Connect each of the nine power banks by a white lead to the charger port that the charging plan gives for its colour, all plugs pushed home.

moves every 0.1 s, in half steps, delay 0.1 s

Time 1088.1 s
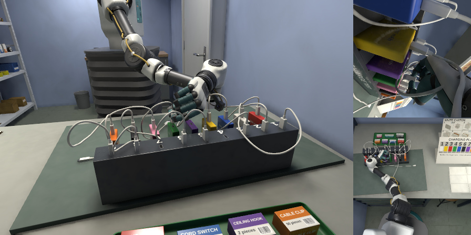C523 R490551374411537473527494404000t517535607i519555606m507545563r490543556l478541551e462523457

Rt505523486i505480485
R498500502
R498500502
R498502502
hold
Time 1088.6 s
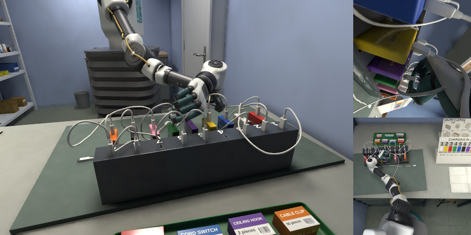C523 R490551374411537473527494404000t517535606i519555607m507545563r490543556l478541551e463523457

R499498504
hold
hold
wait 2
R497500504
hold
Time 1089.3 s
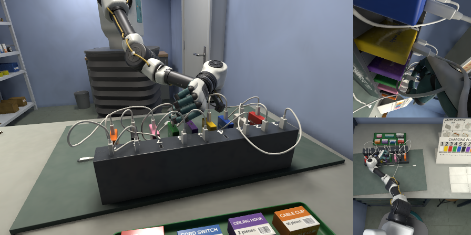C523 R490552374412538473527494404000t517536606i519555607m507545563r490543556l478541551e463523457

hold
hold
R498500502
hold
Rt505523485
hold
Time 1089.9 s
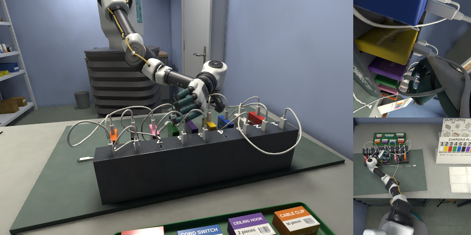C523 R490552374412538473527494404000t517536606i519555607m507545563r490543556l478541551e463523457

hold
R497500504
R497502504496500499500
R497504504494500499500
R497506504494500499500
